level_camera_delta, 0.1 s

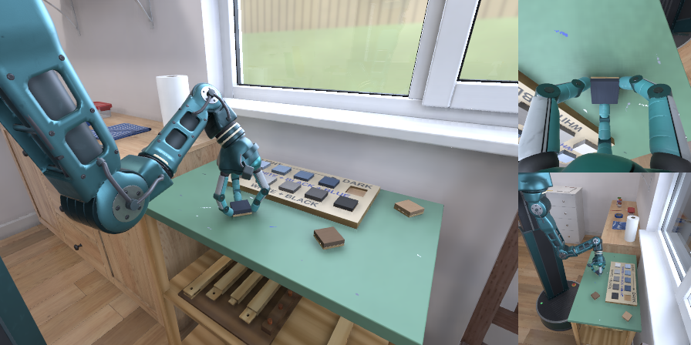R -48 327 544, 0 100 0, -97 0 25, 47, tips 0 -32 152, 29 17 152, -26 15 152. Base. Camera 1107, -1 41 91, 100 1 0

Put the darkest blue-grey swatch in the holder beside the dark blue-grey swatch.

R501488500500500500485t500505499i494496498m503498499 B500500500
